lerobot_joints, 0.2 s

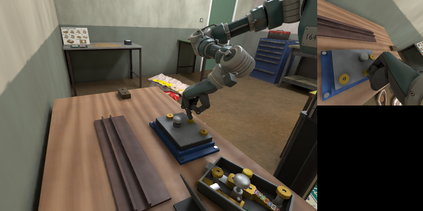R joints 61 29 -91 117 27 -105 113, 455 -33 69, 0 -1 -100, 88 -47 0, 0, tips 21 44 80, 17 48 124, 6 44 75, -10 40 66, -22 38 60. Torso joints 812. Base. Camera 667 450 361, -17 -88 -45, -98 17 4
{"j1.pos": 61.1, "j2.pos": 29.0, "j3.pos": -91.1, "j4.pos": 117.0, "j5.pos": 26.7, "j6.pos": -104.6, "j7.pos": 112.6, "grip.pos": 0, "thumb_x.pos": 21.3, "thumb_y.pos": 44.3, "thumb_z.pos": 80.3, "index_x.pos": 17.2, "index_y.pos": 48.0, "index_z.pos": 124.3, "middle_x.pos": 5.8, "middle_y.pos": 43.6, "middle_z.pos": 74.6, "ring_x.pos": -10.2, "ring_y.pos": 40.5, "ring_z.pos": 66.3, "little_x.pos": -22.5, "little_y.pos": 38.5, "little_z.pos": 59.6, "t1.pos": 812.3, "forward.pos": 0.0, "left.pos": 0.0, "turn_left.pos": 0.0}

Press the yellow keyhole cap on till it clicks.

{"j1.pos": 60.6, "j2.pos": 28.8, "j3.pos": -91.5, "j4.pos": 116.2, "j5.pos": 26.2, "j6.pos": -103.9, "j7.pos": 112.6, "grip.pos": 0, "thumb_x.pos": 21.2, "thumb_y.pos": 44.2, "thumb_z.pos": 80.2, "index_x.pos": 17.2, "index_y.pos": 51.0, "index_z.pos": 125.3, "middle_x.pos": 5.8, "middle_y.pos": 43.6, "middle_z.pos": 74.6, "ring_x.pos": -9.4, "ring_y.pos": 40.0, "ring_z.pos": 66.5, "little_x.pos": -22.2, "little_y.pos": 38.6, "little_z.pos": 60.0, "t1.pos": 812.2, "forward.pos": -0.1, "left.pos": -0.1, "turn_left.pos": 0.0}
